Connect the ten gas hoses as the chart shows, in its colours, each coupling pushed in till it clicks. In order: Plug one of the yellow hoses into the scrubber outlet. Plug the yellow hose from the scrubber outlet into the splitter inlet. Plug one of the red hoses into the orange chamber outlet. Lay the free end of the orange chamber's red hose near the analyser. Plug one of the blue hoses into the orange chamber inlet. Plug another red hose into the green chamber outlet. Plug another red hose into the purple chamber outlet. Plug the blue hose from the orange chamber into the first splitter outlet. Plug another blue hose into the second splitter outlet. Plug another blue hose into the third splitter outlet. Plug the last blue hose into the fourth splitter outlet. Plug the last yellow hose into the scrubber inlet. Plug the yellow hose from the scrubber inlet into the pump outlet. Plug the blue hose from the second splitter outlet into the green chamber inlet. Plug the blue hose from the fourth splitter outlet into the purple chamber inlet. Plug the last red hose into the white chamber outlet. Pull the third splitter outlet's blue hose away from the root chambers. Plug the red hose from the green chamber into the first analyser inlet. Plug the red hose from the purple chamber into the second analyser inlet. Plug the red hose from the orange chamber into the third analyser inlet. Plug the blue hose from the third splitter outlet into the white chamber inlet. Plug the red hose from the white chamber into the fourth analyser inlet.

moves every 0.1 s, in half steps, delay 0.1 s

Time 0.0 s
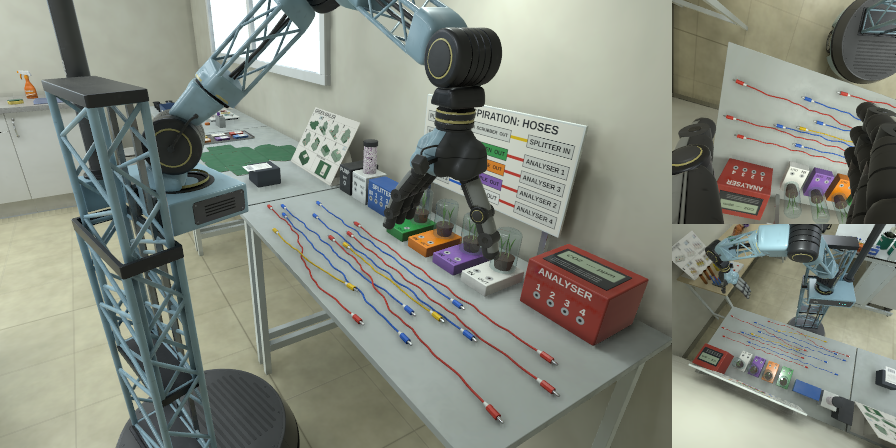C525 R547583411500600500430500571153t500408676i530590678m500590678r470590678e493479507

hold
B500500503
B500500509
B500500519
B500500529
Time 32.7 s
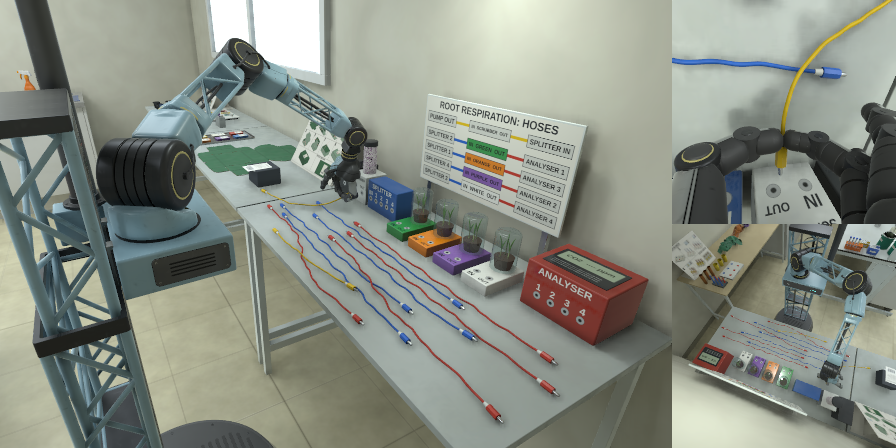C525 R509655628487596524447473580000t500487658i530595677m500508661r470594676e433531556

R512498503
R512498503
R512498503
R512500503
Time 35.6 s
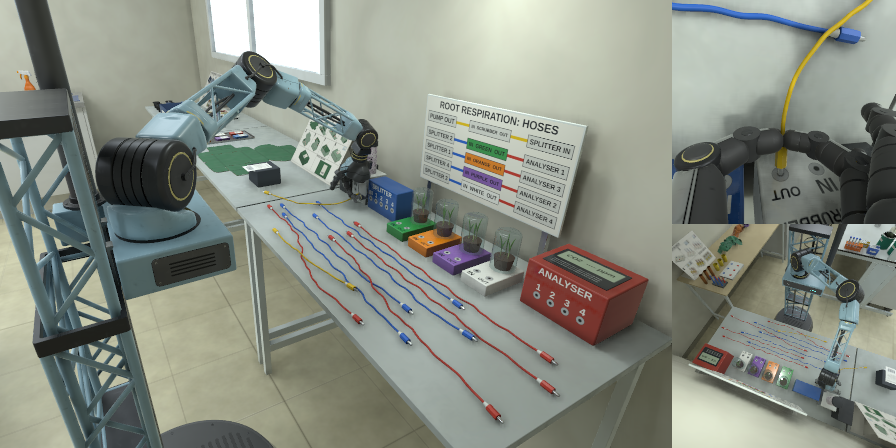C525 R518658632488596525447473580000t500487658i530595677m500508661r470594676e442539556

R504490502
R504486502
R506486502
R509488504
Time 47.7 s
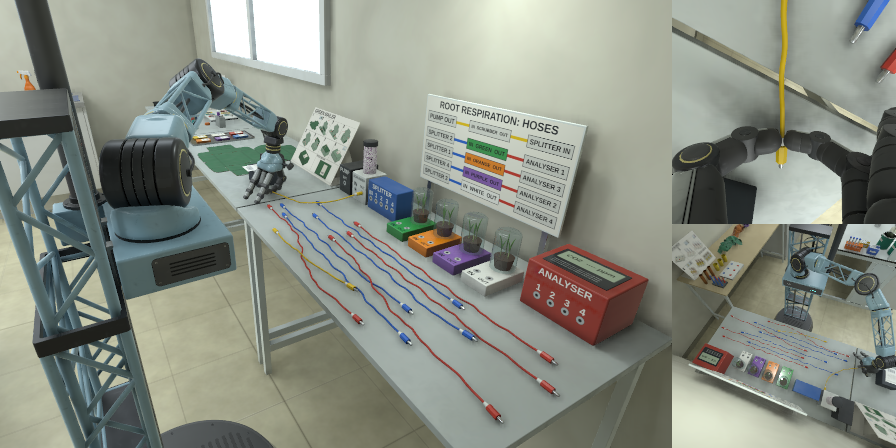C525 R435660658490599501443495418001t500485658i530614666m500510660r470614666e403541560

hold
hold
hold
R513486490499512502500
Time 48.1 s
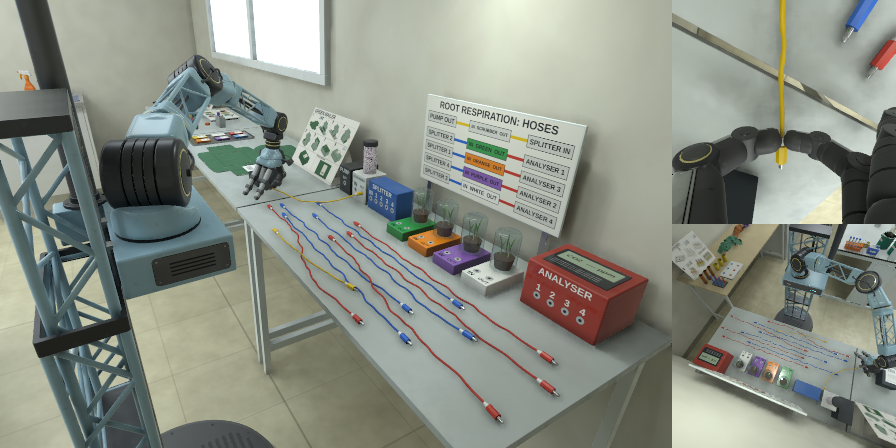C525 R435658658490599501443495418001t500485658i530614666m500510660r470614666e402541560

R529472482500526504500
R549456470501542507500
R564448459501552509500
R578456452498558510500
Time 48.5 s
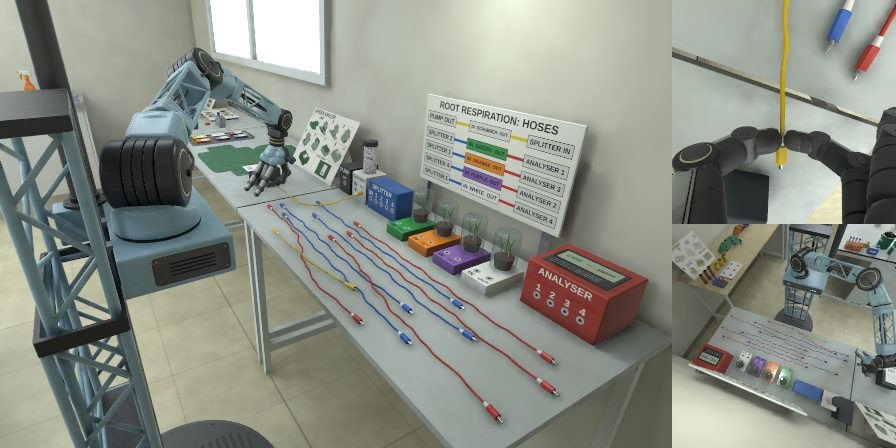C525 R442652653487599504426493433001t500485658i530614666m500510660r470614666e405531557

R585472446497562512500
R590490444495564511500
R592496442494562510500
R590500442494562509500
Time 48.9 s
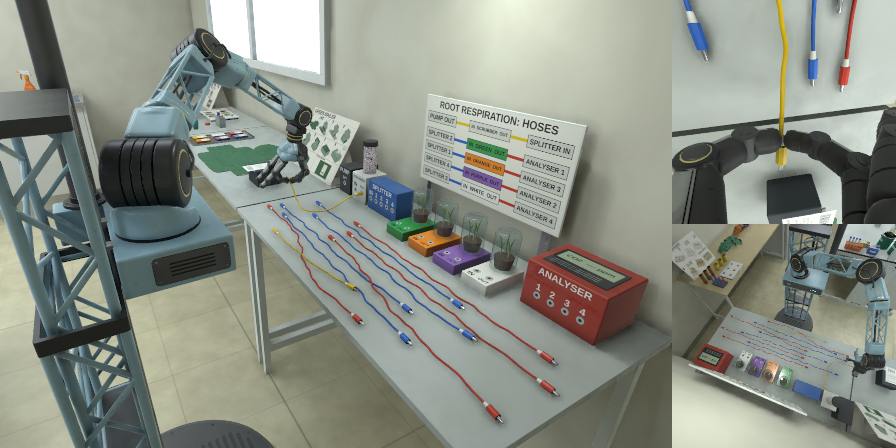C525 R460647642482598510405485474001t500485658i530614666m500510660r470614666e412523555

R593500441496562509500
R591498440496562509500
R593498441496562509500
R591500440497562507500
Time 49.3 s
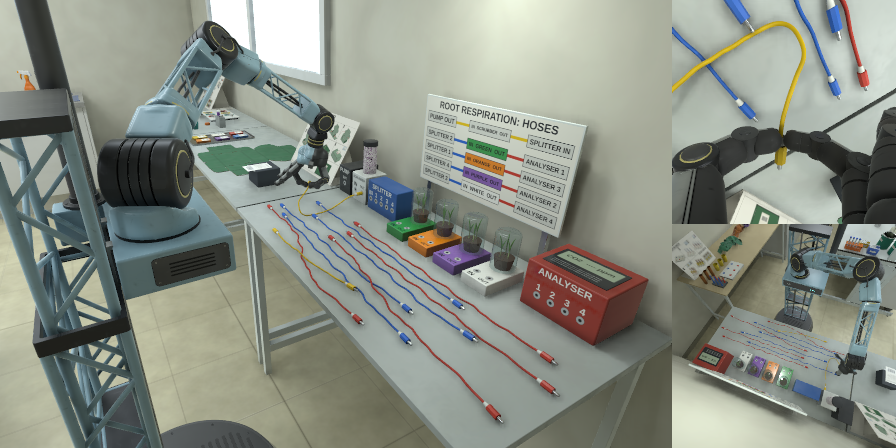C525 R479647630481597516404478519001t500485658i530614666m500510660r470614666e420519553

R593502441499562508500e545484490
R591510440499562508500
R595522441497562507500
R587538449497558507500
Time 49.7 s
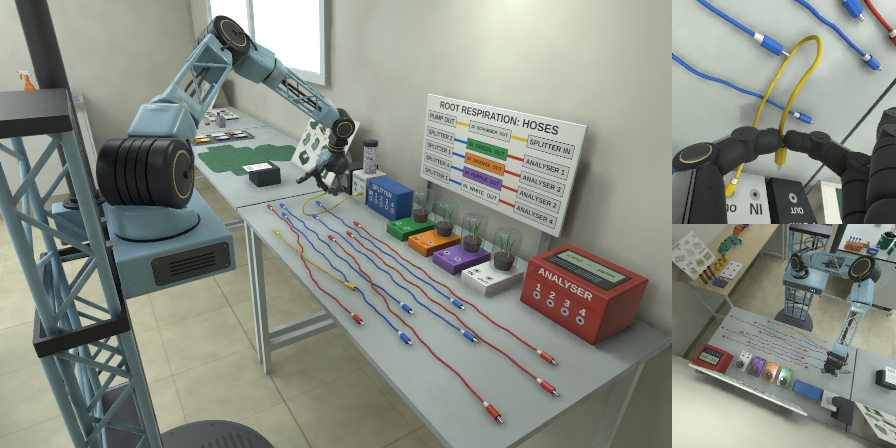C525 R499648618484596523425473560001t500485658i530614666m500510660r470614666e429518552

R580544461498548506500
R565536483497528501500
R545520505498510499500
R521508511
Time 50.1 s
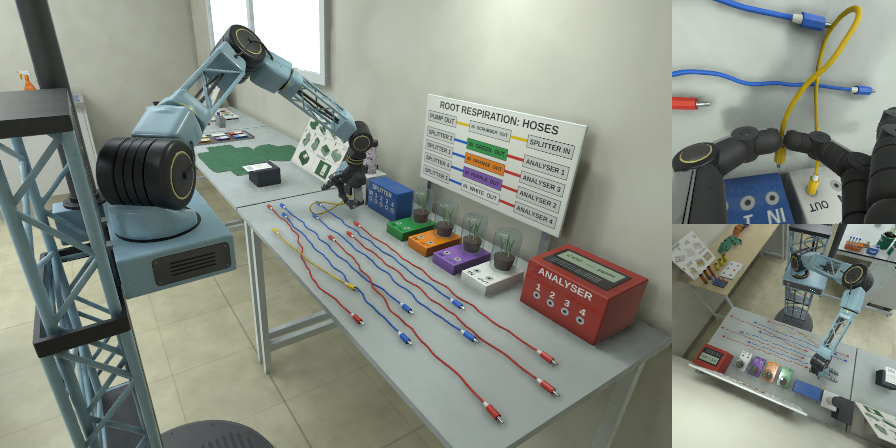C525 R515656612488596525446472580001t500485658i530614666m500510660r470614666e437525553

R509502506
hold
hold
hold
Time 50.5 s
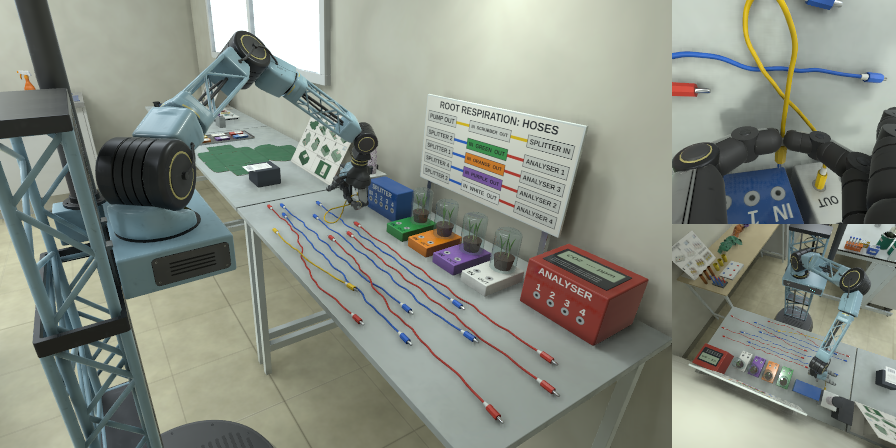C525 R517657613488596525446473580001t500485658i530614666m500510660r470614666e438526553

hold
R503498499
R506496502
R509494504
R509494504
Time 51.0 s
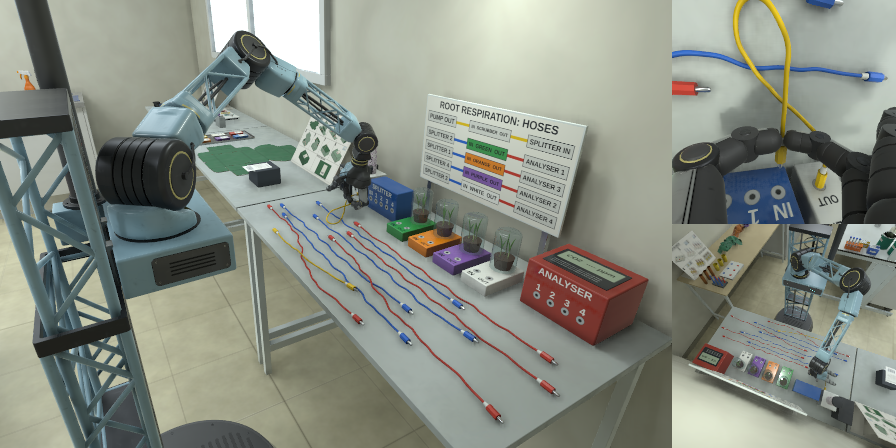C525 R517656613488596525446473580001t500485658i530614666m500510660r470614666e439526553

R510496502
R510496502
R509494504
R509494506
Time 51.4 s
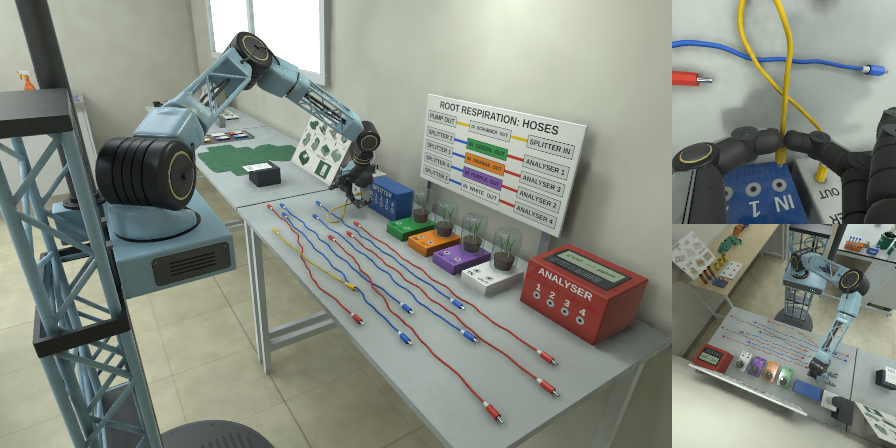C525 R519655614488596525446473580001t500485658i530614666m500510660r470614666e440527553

R511494505
R512496503
R512494503
R509494504
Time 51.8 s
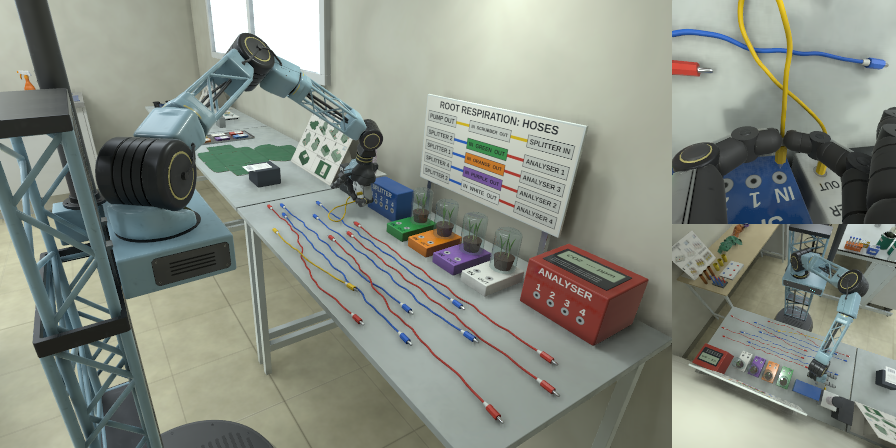C525 R521654615488596525446473580001t500485658i530614666m500510660r470614666e442528553

R509494504
R509496504
R509498504
R509502506
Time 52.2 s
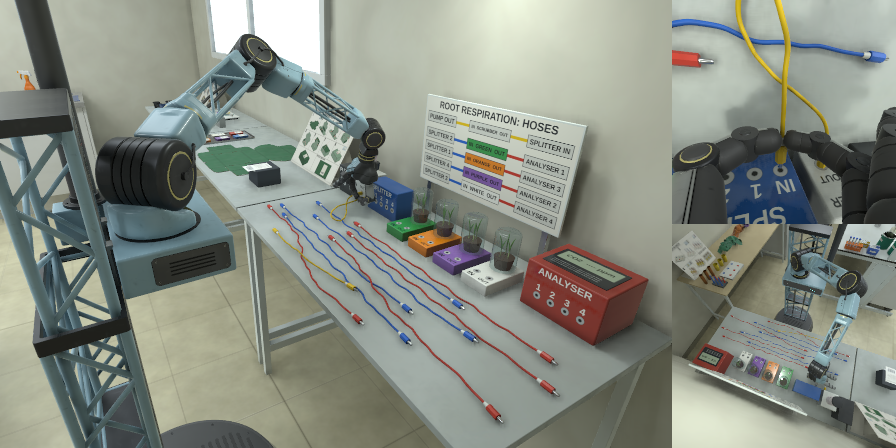C525 R523653616488596525446473580001t500485658i530614666m500510660r470614666e443528553

R508504507
R506506507
R505506504
R503506503
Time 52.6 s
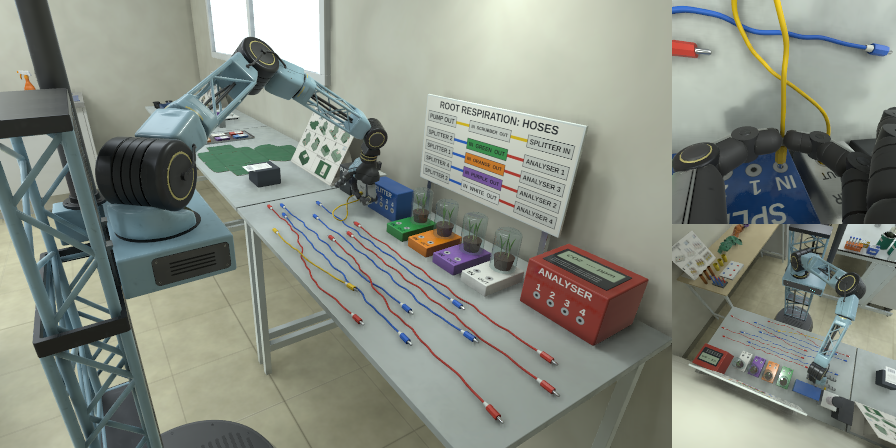C525 R525654617488596525446473580001t500485658i530614666m500510660r470614666e444530553

R505504504
R505504504
R503504503
R503504503
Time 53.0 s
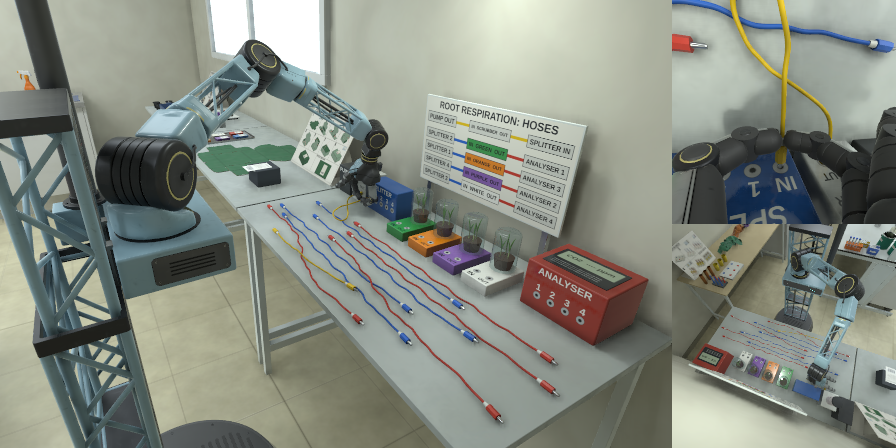C525 R526655618488596525446473580001t500486658i530614666m500509660r470614666e445532553

R503502503m500495497r500505496
R500500500t500504498i500505496m500494497r500504497
R501498498
Rt500505498i500504497m500492496r500502498
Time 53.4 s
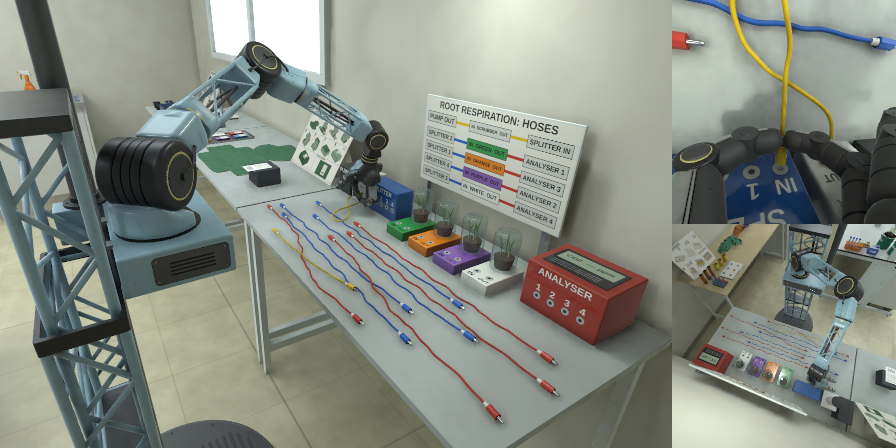C525 R526656618488596525446473580000t500486658i530614666m500509660r470616664e445532553

hold
Rt500506497i500501499m500491495r500499501
Rm500490494r500495503
Rt500507496i500499501m500489493
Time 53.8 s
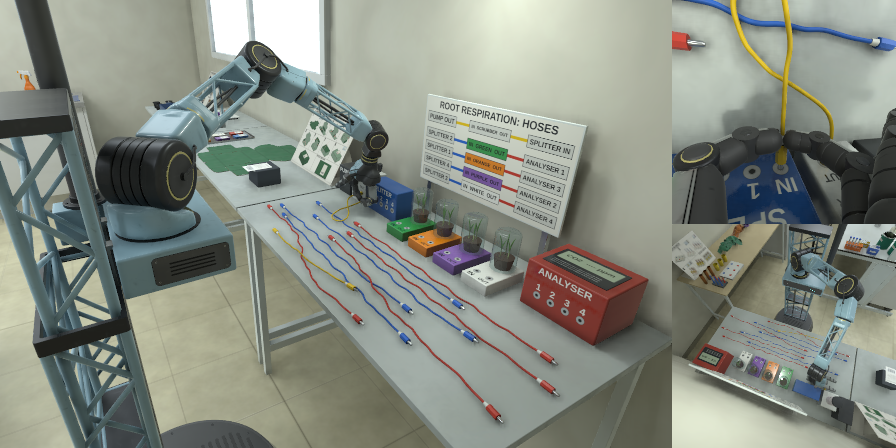C525 R526656618488596525446473580000t500486658i530615665m500509660r470617663e445532553

R501496503
R504494506t500508495i500501499m500487492r500494504
R507494509502500501500r500493504
R510496508t500509495i500499501m500486492r500493504
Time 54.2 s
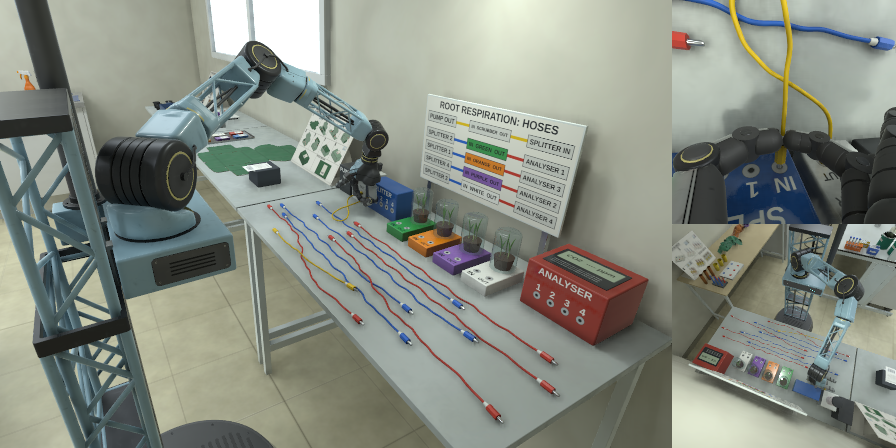C525 R526655619488596525446473580000t500486658i530614666m500509660r470610668e446533553

R510496506t500510494i500496503m500485491r500495503
Rr500496502
Rt500511493i500498502m500484490r500496502
hold
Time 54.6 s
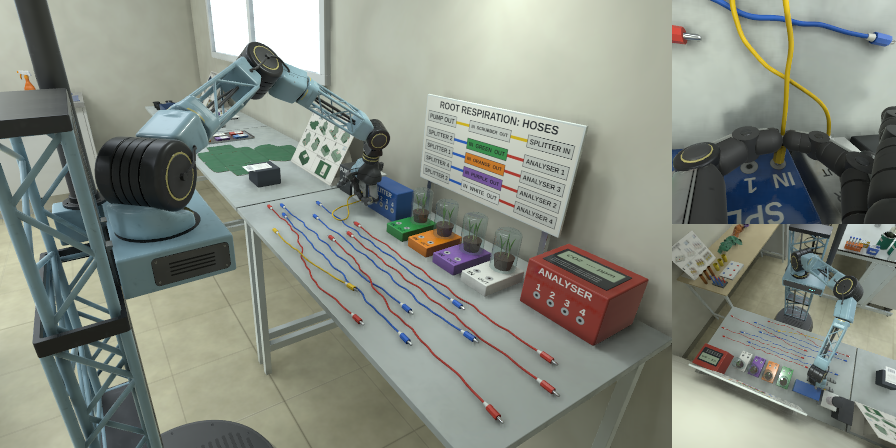C525 R527655620487596525447472580000t500486659i530611668m500509660r470603672e447533553

Rt500512493i500499500m500482489r500497502
Rm500482488r500496502
hold
R509498504t500513492i500502498m500481487r500496502
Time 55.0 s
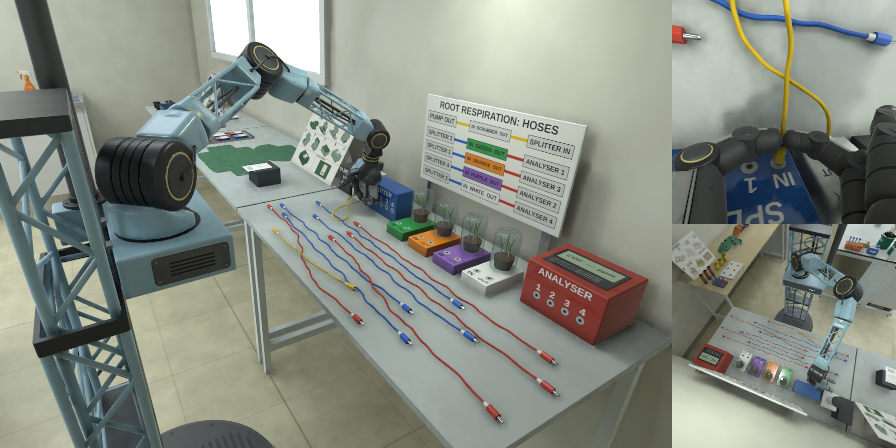C525 R527655620487596525447472580000t500486659i530605672m500509660r470599674e447533553

R515498506
R520498508
R524496510
R518498509
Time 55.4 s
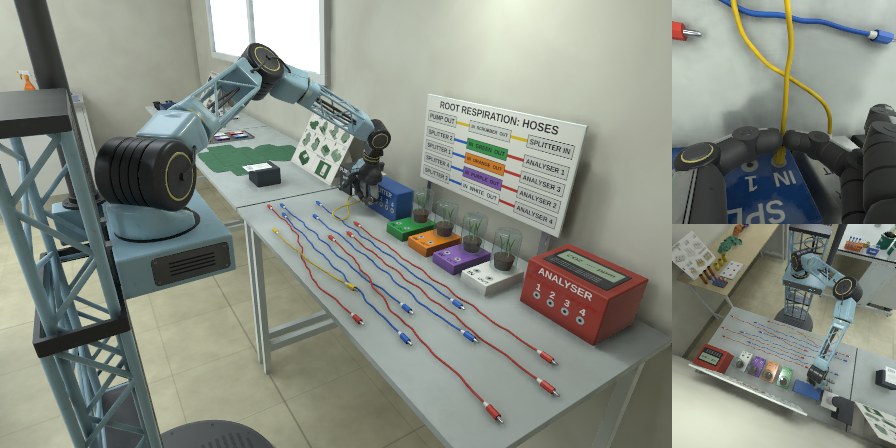C525 R528655620487596525446472580000t500486659i530602674m500509661r470596675e448534553

R518498509
hold
hold
R509498504
R502498501i500506497r500499501
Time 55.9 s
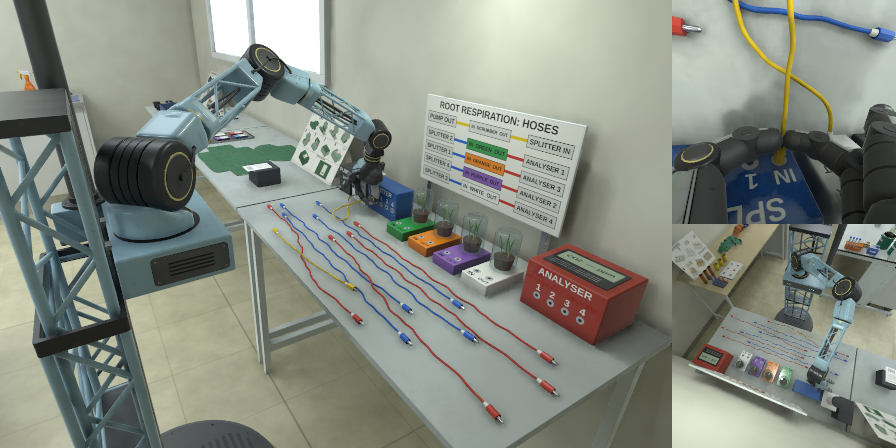C525 R528655620487596526446472579000t500486659i530602674m500509661r470596675e448534553

R500498500t500508494i500509494m500487491r500505497
Rt500499498i500515489m500500497r500513493
R503498499t500493499i500511492m500510499r500520488
Rt500492500i500514488m500511500r500523485
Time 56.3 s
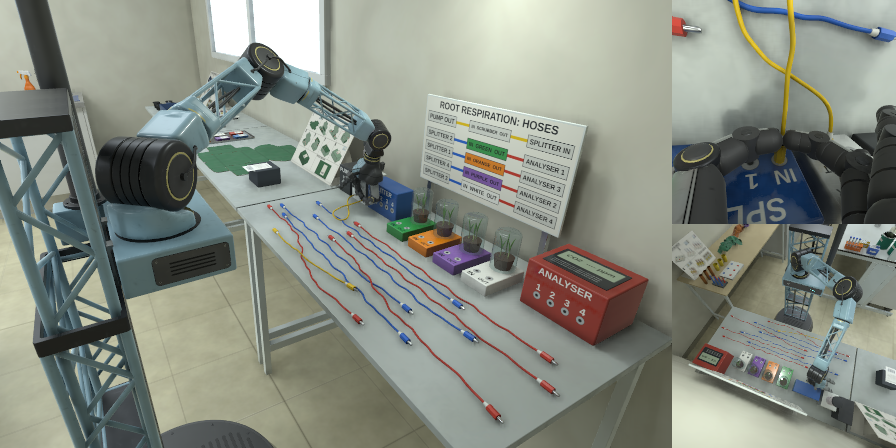C525 R528655620488596526446472580001t500486658i530613666m500510660r470604672e448533553

Rt500491501m500510501r500518486
Ri500507494m500504501r500514488
Rt500498500r500508492
Rr500504497
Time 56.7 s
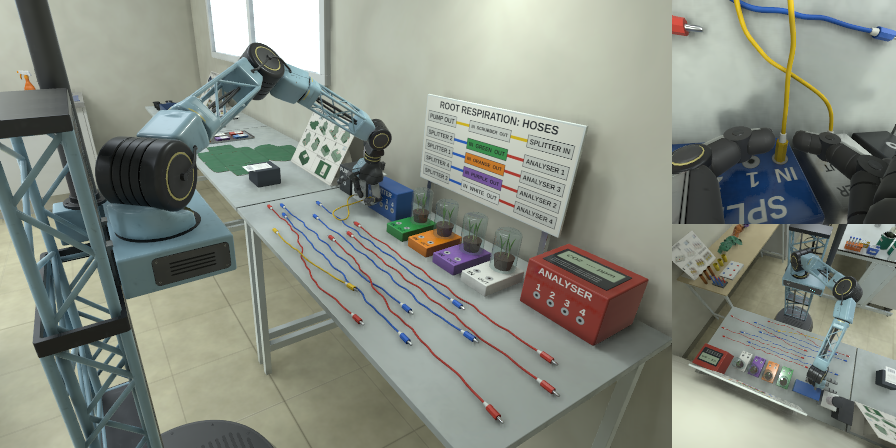C525 R528655620488596526446472580019t500477658i530625657m500520660r470625657e448533553

Rt500501500r500504496
Rr500499500
Rr500498502
Rr500497503
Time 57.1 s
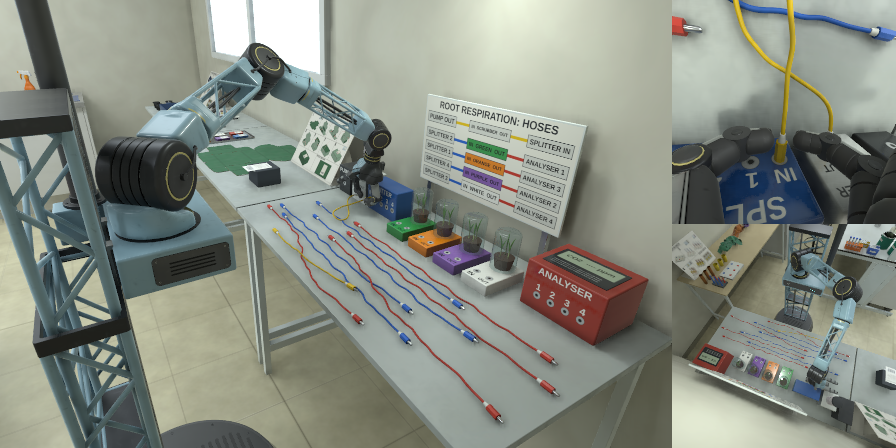C525 R528655620488596525446472580019t500478658i530625657m500520660r470627655e448533553

R499496497
R499480493
R497462486500498500500
R488446476500496500500
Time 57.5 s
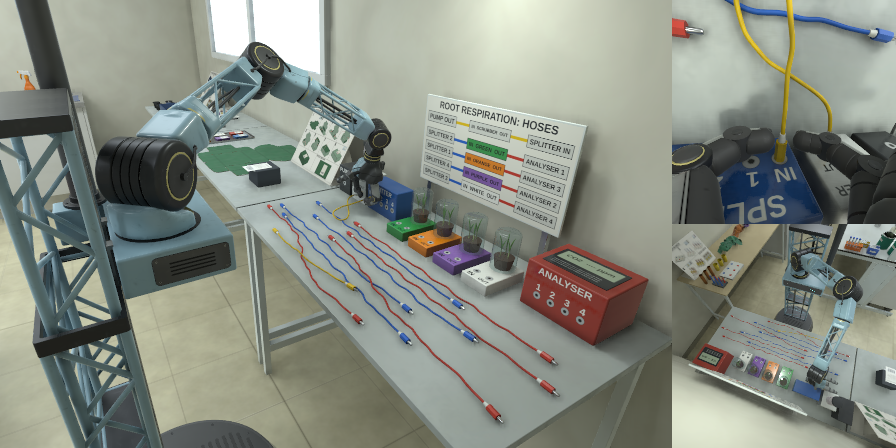C525 R528653619488596526446472580019t500478658i530625657m500520660r470625657e446530552

R475440466499490497500
R448448457500472496500
R421462451500452494500t500499500m500502500
R406472445499442491500t500498500
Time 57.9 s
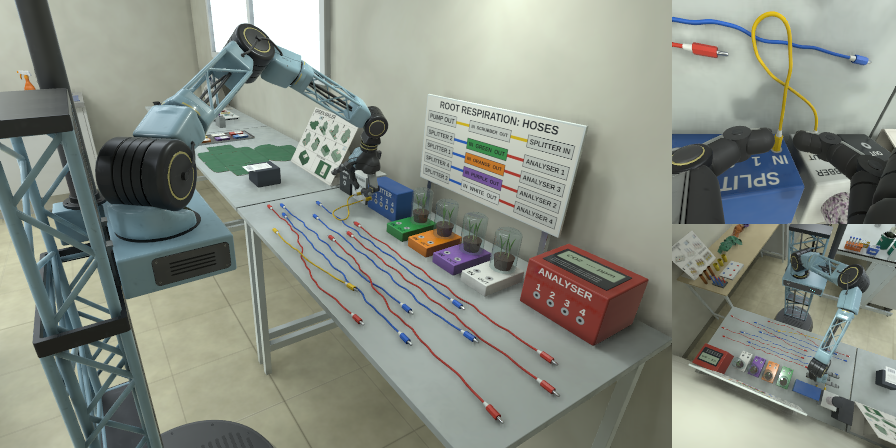C525 R520641612487596524435473571019t500478658i530625657m500520660r470625657e438516549

R402474443499440491500
R410476435500438494500
R424478426500440496500
R466484408500444496500
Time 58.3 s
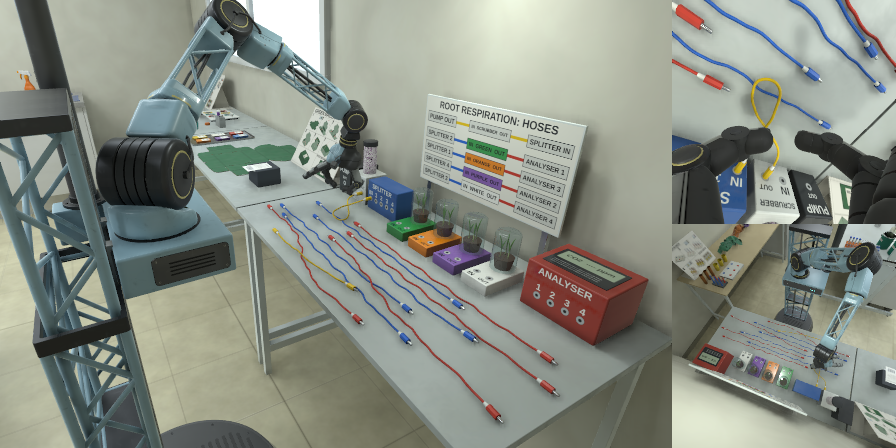C525 R501636599483597519409477535022t500476658i530625657m500522660r470625657e427500542

R508492400500448494500
R552514413499448491500
R573532441498446488500
R574548482497442486500
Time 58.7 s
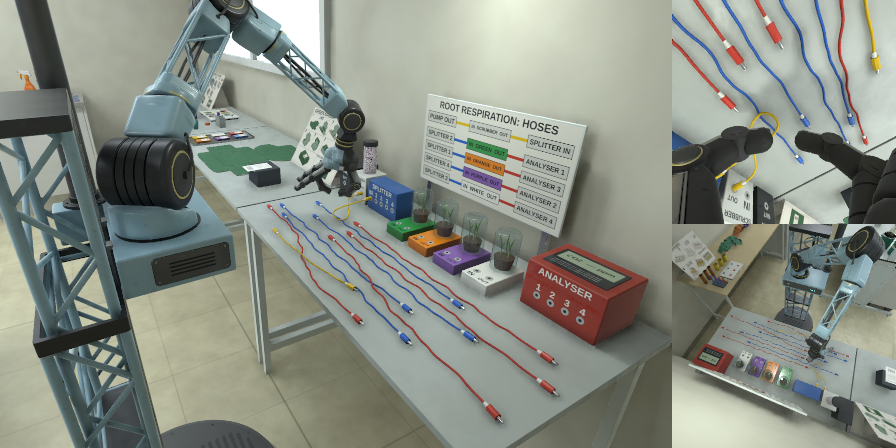C525 R504636580483598514401483497023t500476658i530625657m500522660r470625657e434496539

R564556513498442484500
R552558525498446484500
R541558525496454488500
R526552517497472492500
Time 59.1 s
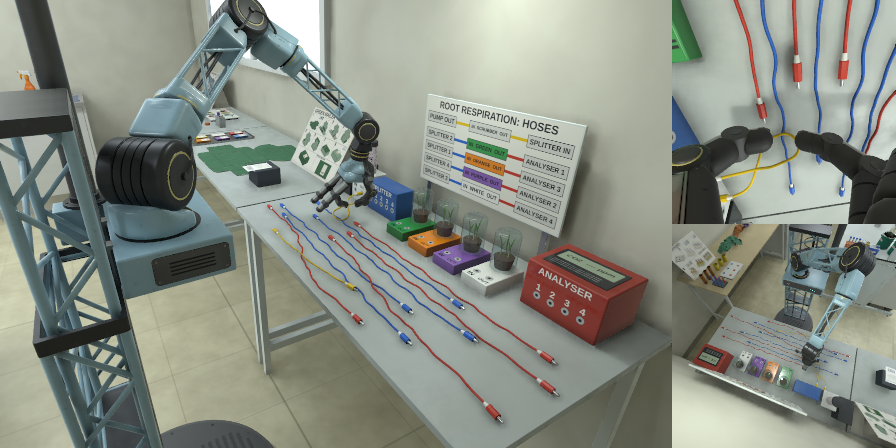C525 R517648582489599506410492458023t500476658i530625657m500522660r470625657e442508544

R512544507500490496500
R502526501
hold
hold
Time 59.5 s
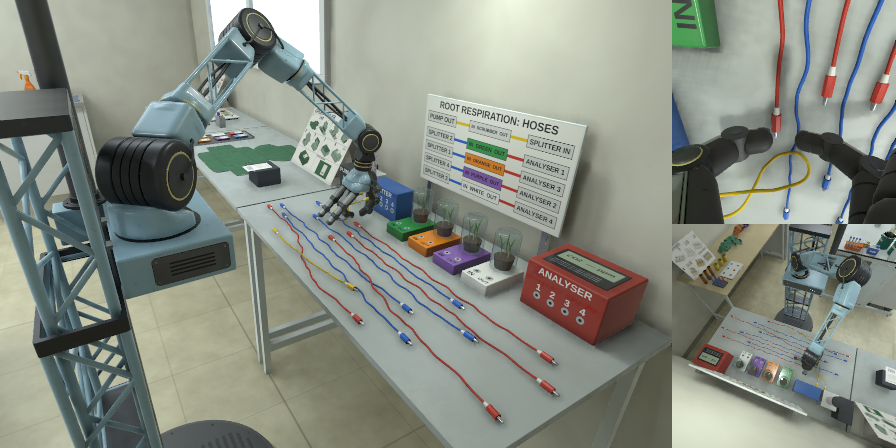C525 R520656584491599504413494450023t500476658i530625657m500522660r470625657e444513546

R500500500
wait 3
R500500500
hold
hold
R501502498
R503506497
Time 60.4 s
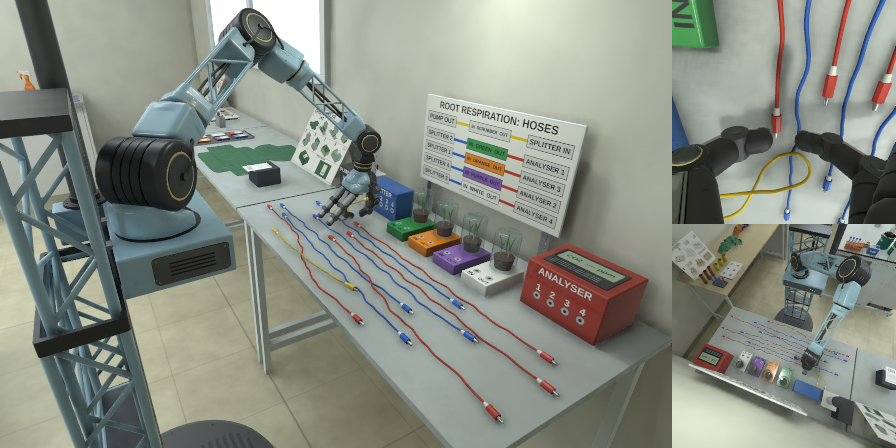C525 R520656584491599505413494451023t500476658i530625657m500522660r470625657e444513546

R506508496
R508508497
R508508497
R508508497
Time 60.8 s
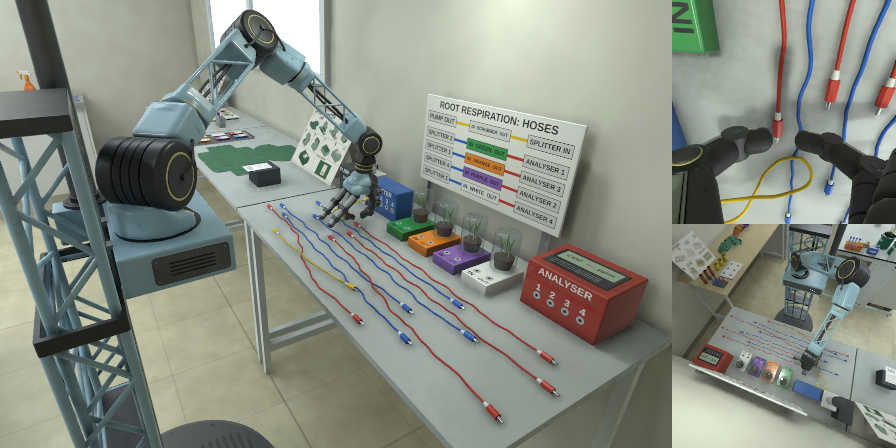C525 R521658583491599505413494451023t500476658i530625657m500522660r470625657e445514546

R508508497
R507508494
R507508494
R507508494
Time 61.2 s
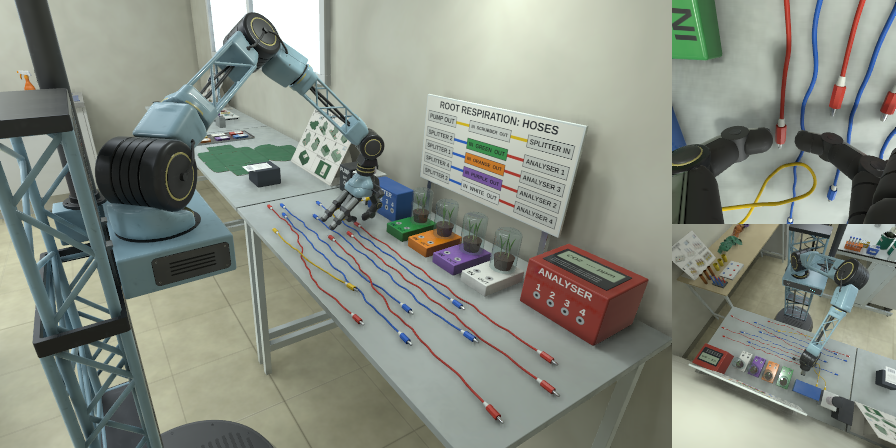C525 R522660582491599505413494450023t500476658i530625657m500522660r470625657e447516546

R508508497
R506508496
R503510497
R501510498
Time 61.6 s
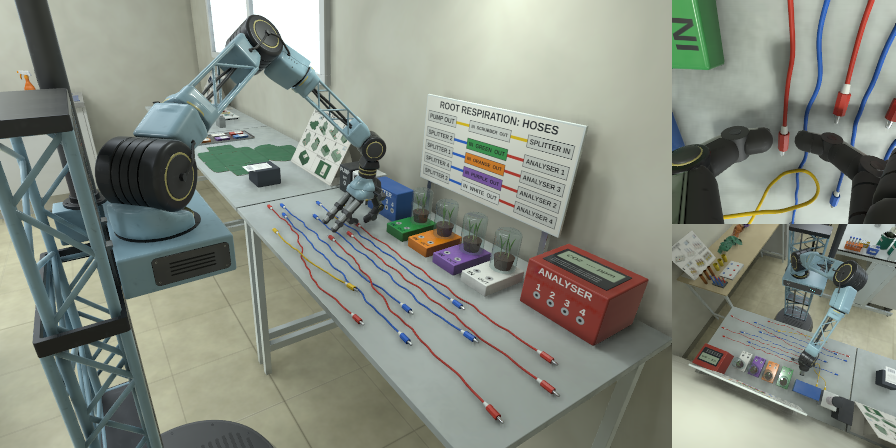C525 R524661582491599505413494451023t500476658i530625657m500522660r470625657e448517547

R500510500
R500508500
R500508500
R500506500
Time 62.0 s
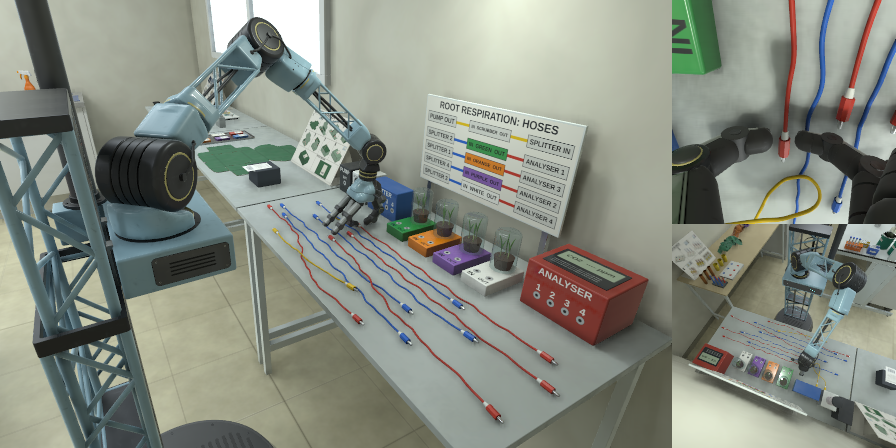C525 R524663581491599504413494451023t500476658i530625657m500522660r470625657e449518547

R500506500
R500506500
R500506500
R500506500
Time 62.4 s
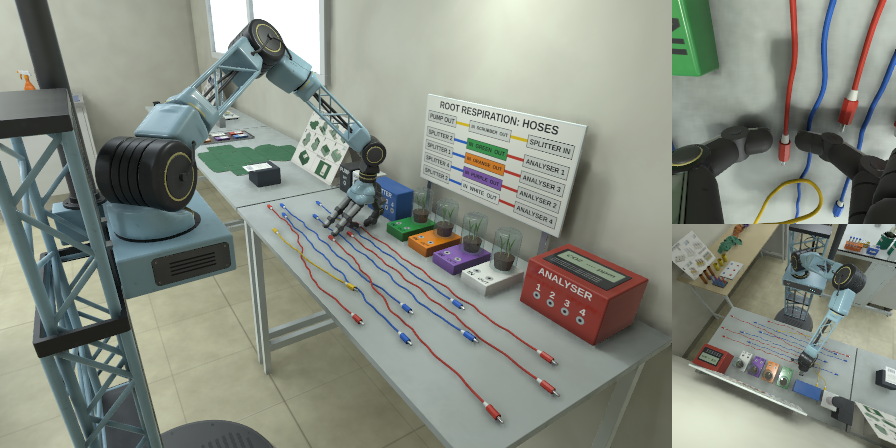C525 R524665581491599505413494451023t500476658i530625657m500522660r470625657e449519547

R500506500
R500506500
R500500500
Ri500499501
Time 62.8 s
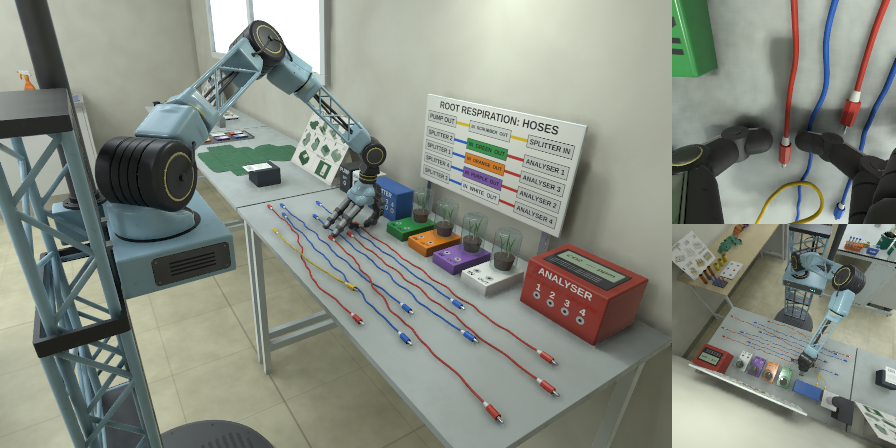C525 R524665582491599504413494451023t500476658i530625656m500522660r470625657e449520548

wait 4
Ri500499501
Rt500502500m500498500
Rt500505500m500495500
Rm500495500
Rt500504500m500495500
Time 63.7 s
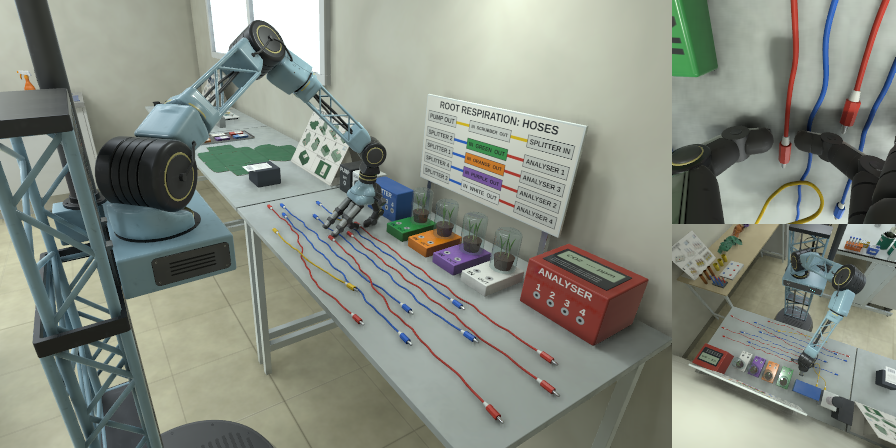C525 R524665582491599504413494451018t500478658i530625657m500519660r470625657e449520547

R501502498t500503500m500495500
Rt500503500m500495500
Rt500504500m500495500
Rt500504500m500495500
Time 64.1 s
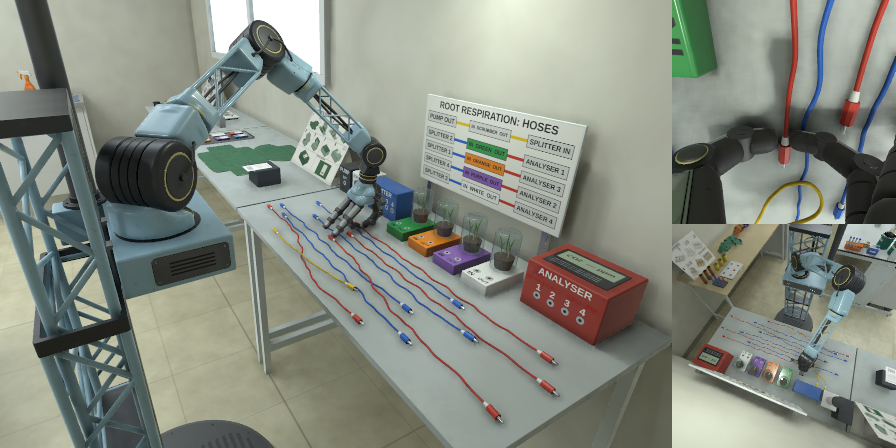C525 R524665581491599504413494451009t500482658i530625657m500514660r470625657e449520547

Rt500504500m500495500
Rt500504500m500495500
Rt500505500m500495500
R500502500t500502498m500495498r500499501
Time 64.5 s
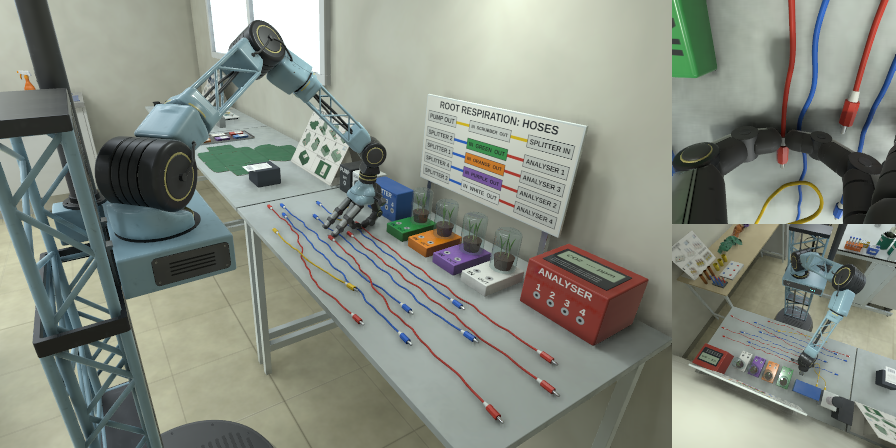C525 R524665581491599504413494451002t500486659i530625657m500511661r470625657e449519547

R500502500t500503497i500498502m500493496r500497503
R500498500t500503497i500496503r500496503
R500494500i500496504r500496503
R500488500m500494497r500497502
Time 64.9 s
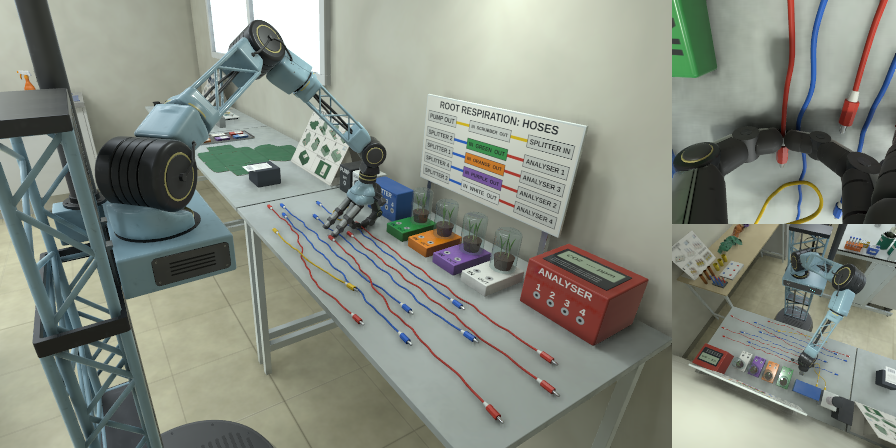C525 R524665581491599504413494451000t500486658i530622659m500510660r470621660e449519547

R500482500i500495504r500495504
R500470500i500497502
R501464498
R501474498i500498501
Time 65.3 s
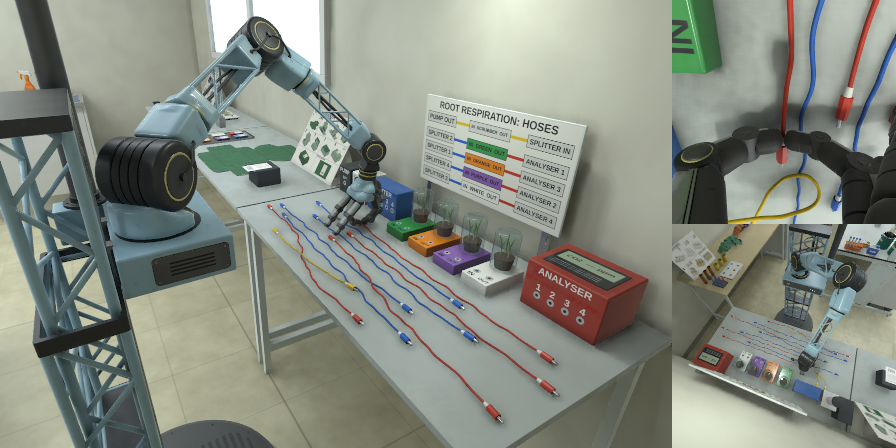C525 R524660582491599505413495451000t500486658i530617663m500510660r470616664e448515546

R501490498
hold
hold
R503492493507516509500
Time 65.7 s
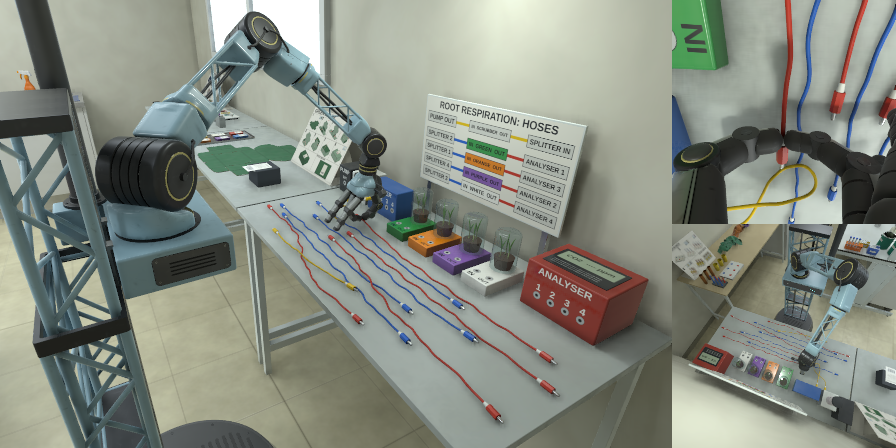C525 R524658581491599505413494450000t500486658i530616664m500510660r470616664e447515546

R504484484514532519500
R510478476519544527500
R508476475521550532500
R509474473523554535500
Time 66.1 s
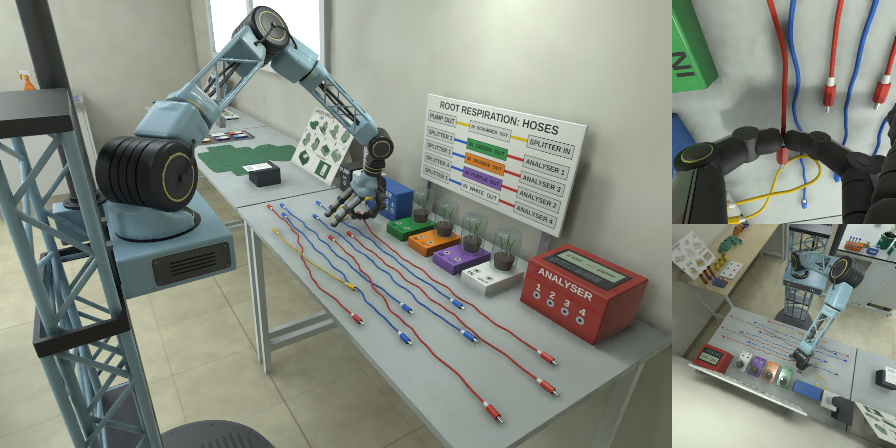C525 R524655578480596518405486472000t500486658i530616664m500510660r470616664e459509539

R507474473524554538500
R508472471523554539500
R507474473523554539500
R505474472521552539500
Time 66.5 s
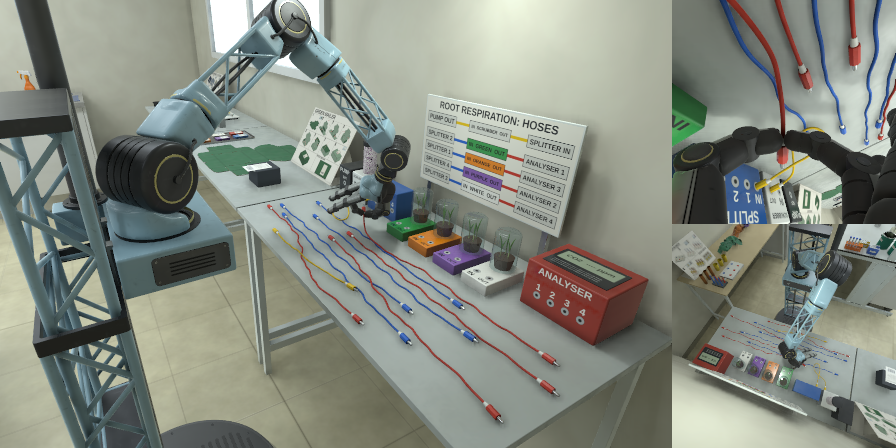C525 R525649574468585543408462506000t500486658i530616664m500510660r470616664e473504528

R505472472522552541500
R505474472521550543500
R505476472521550543500
R503474471521550543500
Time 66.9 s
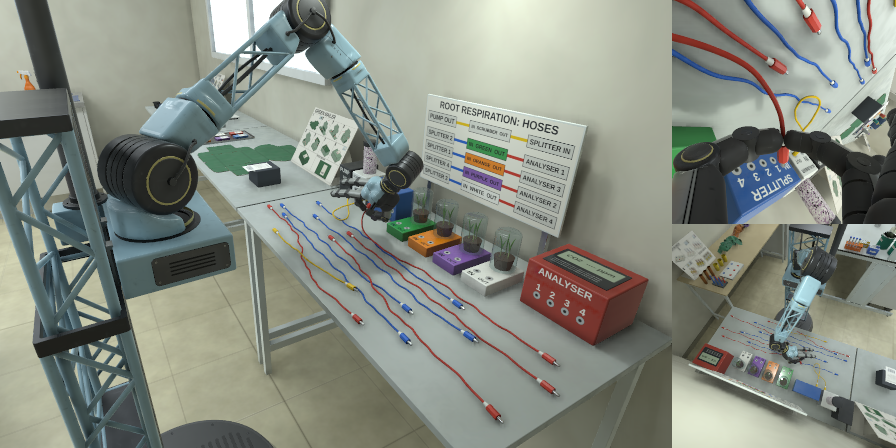C525 R526643569467567566430435530000t500486658i530616664m500510660r470616664e484502517

R503472471521550543500
R503472471521548543500
R502474473523546544500
R502474473523546544500
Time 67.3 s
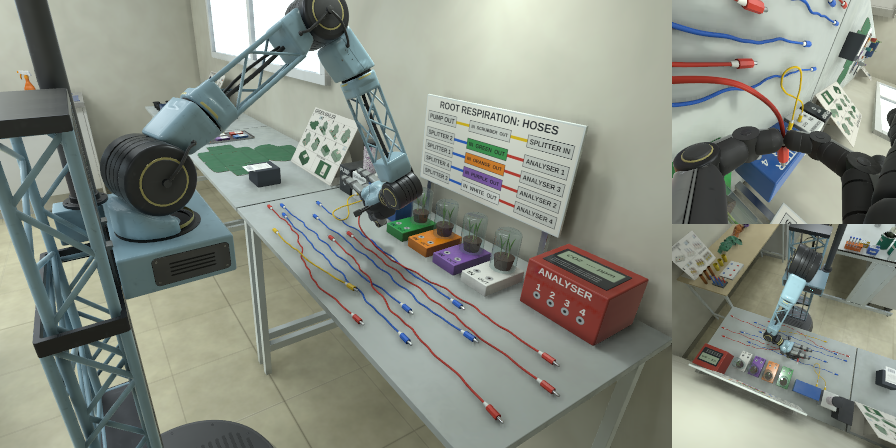C525 R527637563477547585467414538000t500486658i530616664m500510660r470616664e493501506

R503472471522546546500e535504460
R501472470522546546500
R500472472523544544500
R505472472525544545500
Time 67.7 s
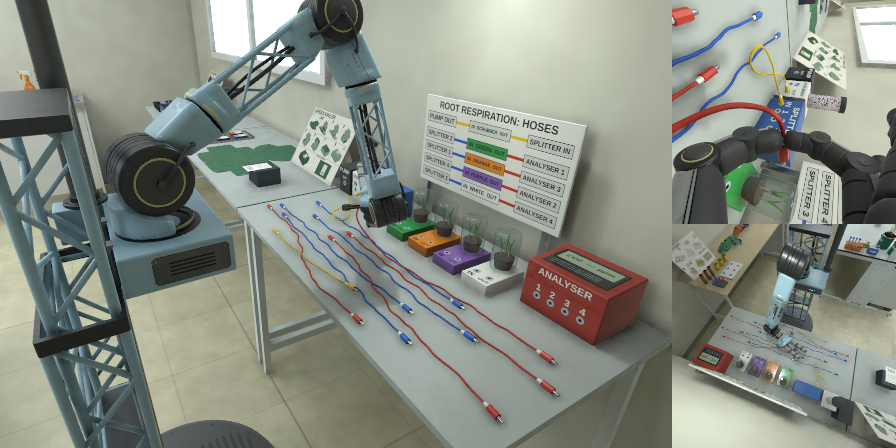C525 R528631558497528596509404528000t500486658i530616664m500510660r470616664e500500498

R508474469525544545500
R511476468528544544500
R515478467528544544500
R522482468528544542500t500504498i500499501m500493497r500499501
